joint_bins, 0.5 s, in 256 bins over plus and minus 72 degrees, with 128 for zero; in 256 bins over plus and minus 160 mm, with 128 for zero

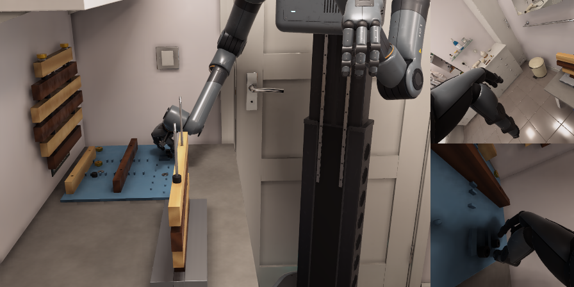R joints -25 35 -16 78 -7 -87 103, 128 -560 33, -54 -7 -84, -9 -99 14, 17, tips 17 23 123, 26 69 125, 6 44 75, -13 40 66. L joints 21 8 -12 128 -10 -115 30, 509 216 464, 0 0 -100, -94 -33 0, 96, tips 17 13 122, 29 -106 123, 6 -107 125, -18 -107 121. Torso joints 896. Camera 1424 490 627, -79 -51 -33, -54 84 -2

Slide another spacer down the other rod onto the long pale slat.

128 128 128 127 128 128 128 28 128 131 128 128 124 128 128 128 128 128 128 128 128 128 128 128 128 128 128 255 128 128 128 128 128 128 128 128 128 128 128 128 128
